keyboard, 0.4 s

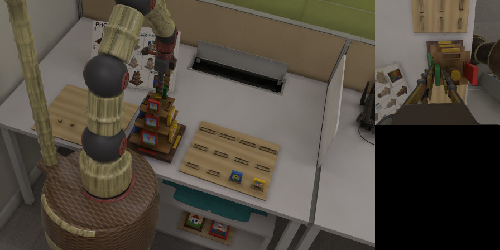R 8 1192 1307, -1 100 0, -29 0 -96, 22. Base. Camera 1454, 7 73 68, 100 -9 0

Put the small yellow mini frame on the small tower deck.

> d7 r44 s5 z8
